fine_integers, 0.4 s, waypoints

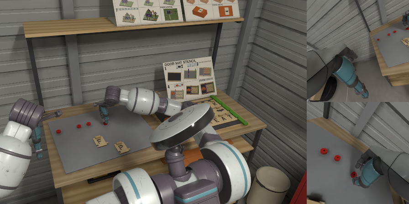R 859 68 60, -1 -2 -100, 100 -3 -1, 34, tips 21 30 153, 29 85 155, 6 85 154. L 455 477 303, 0 1 -100, -97 -26 0, 119, tips 21 14 152, 30 -130 154, 6 -130 154. Base. Camera -449 439 1021, 75 -40 -53, -44 -90 6
85939,6834,6045,22451,21871,-271,3416,2124,3042,15337,2947,8484,15454,598,8511,15428,45549,47715,30253,-24867,19103,96,11900,2138,1352,15194,2994,-12959,15360,579,-13011,15448,0,0,0

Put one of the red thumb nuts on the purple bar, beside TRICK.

86053,6864,2816,22500,21919,-109,3480,2098,3031,15337,2945,8489,15452,595,8516,15424,45500,47597,30326,-24863,19104,82,11900,2137,1351,15194,2994,-12958,15361,579,-13009,15449,4,6,2
